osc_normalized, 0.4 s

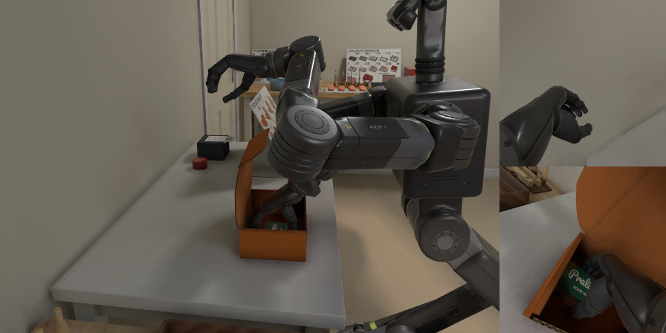R 381 156 825, 0 0 -100, 100 5 0, 79, tips 15 0 125, 21 93 126, 4 94 125, -12 94 122, -28 98 106. L 518 93 1171, 63 -3 -77, -77 5 -63, 21, tips 15 -28 124, 21 -65 125, 4 -65 125, -13 -66 122, -27 -67 109. Base. Camera 294 1012 1330, 16 -92 -35, -99 -16 -1

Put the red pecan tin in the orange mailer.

[-0.002, -0.001, 0.077, 0.000, 0.000, 0.000, -0.64, 0.000, 0.000, 0.000, 0.000, 0.000, 0.000, 0.000, 0.000, 0.000, 0.000, 0.000, 0.000, 0.002, -0.020, 0.007, 0.000, 0.000, 0.000, 0.000, 0.000, 0.000, 0.54, 0.000, 0.000, 0.000, 0.000, 0.000, 0.000, 0.000, 0.000, 0.000, 0.000, 0.000, 0.000, 0.000, 0.000, 0.000, 0.000, 0.000, 0.000]
